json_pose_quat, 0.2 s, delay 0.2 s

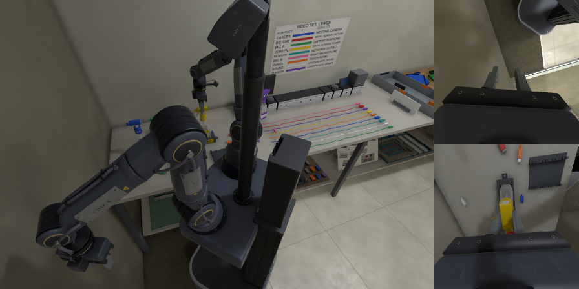R 409 -379 248, 0 1 -100, -70 71 0, 22. L 190 469 321, 0 0 -100, -91 -41 0, 36. Base. Camera -215 493 970, 38 -62 -69, -87 -49 -3
{"right": {"position": [0.409, -0.379, 0.248], "rotation": [0.003, -0.377, 0.926, 0.004], "gripper": 0.022}, "left": {"position": [0.190, 0.469, 0.321], "rotation": [0.002, 0.840, -0.543, -0.001], "gripper": 0.036}, "base": [0.000, 0.000, 0.000]}

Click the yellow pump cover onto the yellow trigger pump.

{"right": {"position": [0.409, -0.379, 0.235], "gripper": 0.013}}
